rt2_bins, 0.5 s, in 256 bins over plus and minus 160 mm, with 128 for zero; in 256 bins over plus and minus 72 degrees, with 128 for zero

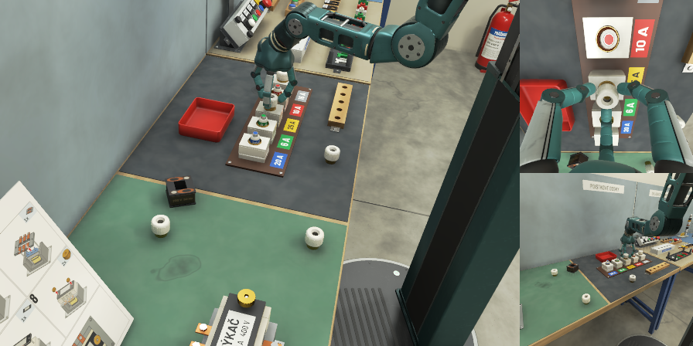R 388 -261 76, 0 0 -100, -67 74 0, 40, tips 0 -28 152, 24 14 153, -25 14 152. Base. Camera 548 881 749, -10 -77 -62, -99 7 8

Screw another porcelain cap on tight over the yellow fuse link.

0 128 128 128 128 128 110 225 128 130 127 126 126 127 129 127 127 128 128 128
